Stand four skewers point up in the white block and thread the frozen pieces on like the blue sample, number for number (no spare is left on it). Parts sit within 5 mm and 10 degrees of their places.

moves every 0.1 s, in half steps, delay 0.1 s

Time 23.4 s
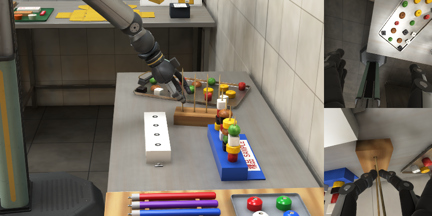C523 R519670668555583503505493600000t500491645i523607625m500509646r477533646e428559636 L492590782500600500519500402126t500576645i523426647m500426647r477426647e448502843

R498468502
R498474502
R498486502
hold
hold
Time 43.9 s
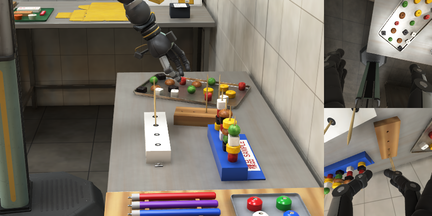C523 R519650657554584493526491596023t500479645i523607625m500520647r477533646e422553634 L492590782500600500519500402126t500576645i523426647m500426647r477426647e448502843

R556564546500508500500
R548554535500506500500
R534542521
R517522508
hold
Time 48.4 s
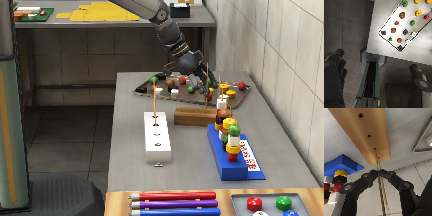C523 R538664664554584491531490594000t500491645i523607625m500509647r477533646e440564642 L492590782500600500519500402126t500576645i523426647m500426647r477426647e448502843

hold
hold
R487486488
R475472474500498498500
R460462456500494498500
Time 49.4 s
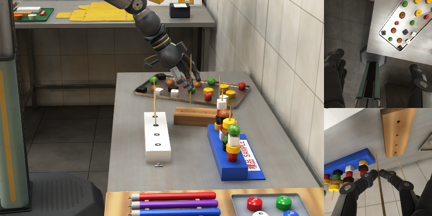C523 R520651643555584496521491597000t500491645i523607625m500509647r477533646e417551633 L492590782500600500519500402126t500576645i523426647m500426647r477426647e448502843

R433458426498484498500e427466490
R433460426498484500500
R437462429500484500500
R440468433500486500500
R451480447500488500500
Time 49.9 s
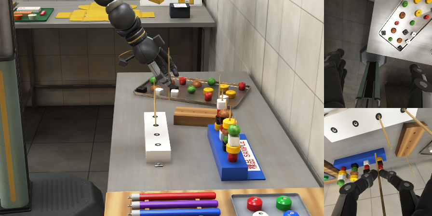C523 R505642625555583503507491599000t500491645i523607625m500509647r477533646e401543632 L492590782500600500519500402126t500576645i523426647m500426647r477426647e448502843

R463496461498490500500
R475522474498492500500
R484550486500494500500
R493576495500492500500
R498588498500492498500
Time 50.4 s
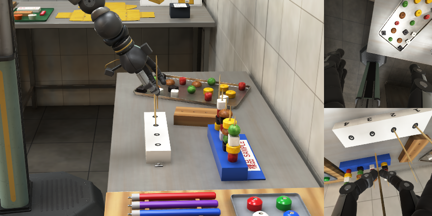C523 R497650617555583508498491600000t500491645i523607625m500509647r477533646e400543632 L492590782500600500519500402126t500576645i523426647m500426647r477426647e448502843

R498578502498494498500
R498556502498496500500
R496528501
hold
hold
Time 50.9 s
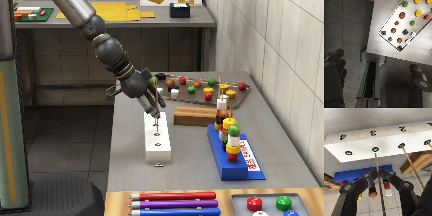C523 R497664616555583510494492599000t500491645i523607625m500509647r477533646e408548632 L492590782500600500519500402126t500576645i523426647m500426647r477426647e448502843

hold
R499504504
R499510504
R497510504502500502500
R498506502
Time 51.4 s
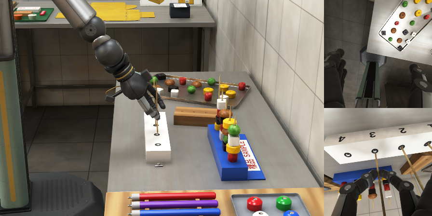C523 R497666617554583510495491599000t500491645i523607625m500509647r477533646e409549632 L492590782500600500519500402126t500576645i523426647m500426647r477426647e448502843

R498506502
R496508501
R498512502
R498516502
R498520502
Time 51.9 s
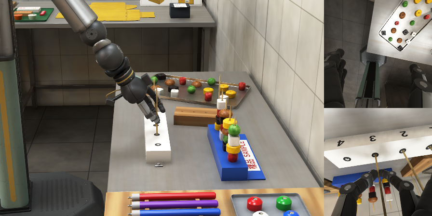C523 R497669617554584511495491599000t500491645i523607625m500509647r477533646e411550632 L492590782500600500519500402126t500576645i523426647m500426647r477426647e448502843

R498522502
R499518504
R498514502
R496508501
R496504501
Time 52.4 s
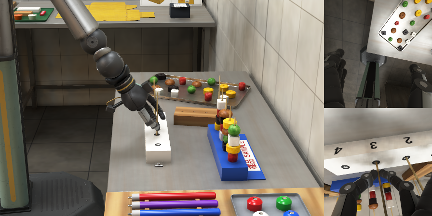C523 R497674617554584511495491599000t500491645i523607625m500509647r477533646e415553633 L492590782500600500519500402126t500576645i523426647m500426647r477426647e448502843

hold
hold
Rt500497499m500502500
hold
Rt500497499m500502500
Rt500497499m500502499
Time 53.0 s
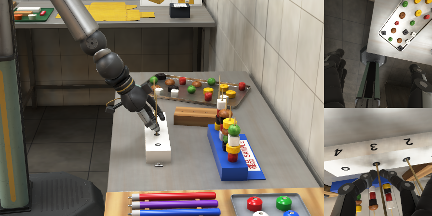C523 R497675617554584511495491599004t500489644i523607625m500511647r477533646e415554633 L492590782500600500519500402126t500576645i523426647m500426647r477426647e448502843

Rt500496500m500502500
Rt500495501m500502500
Rt500494501m500502500
Rt500494501m500502500
Rt500494501m500502500
Rm500502499
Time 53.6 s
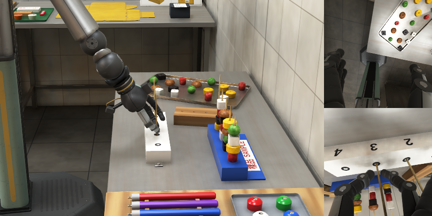C523 R497675617554584511495491599012t500483645i523607625m500513647r477533646e415554633 L492590782500600500519500402126t500576645i523426647m500426647r477426647e448502843

Rm500503499
Rm500503500
R496492501t500499500m500504501
R484474498m500504501
R472450496
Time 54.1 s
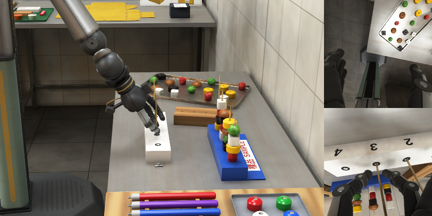C523 R497674617554584511495491599020t500479645i523607625m500517646r477533646e413552632 L492590782500600500519500402126t500576645i523426647m500426647r477426647e448502843

R468424496e436462493
R472404498500502498500
R483394504500504498500
R494398511
R504416531500502502500
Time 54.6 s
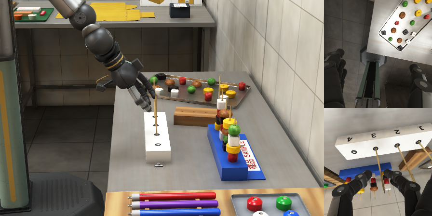C523 R491651616555583509497491600023t500479645i523607625m500519647r477533646e395539632 L492590782500600500519500402126t500576645i523426647m500426647r477426647e448502843

R509440554502504502500
R518464577502506500500
R526482592500506500500
R547492587500506500500
R567498572
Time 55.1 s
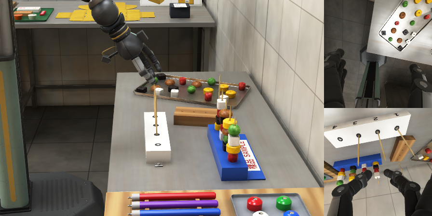C523 R495640632554584507501491600023t500479645i523607625m500519647r477533646e392536633 L492590782500600500519500402126t500576645i523426647m500426647r477426647e448502843

R586504550502504500500
R596508533502506500500
R596522535500506500500
R587536542500506500500
R574550550500506500500
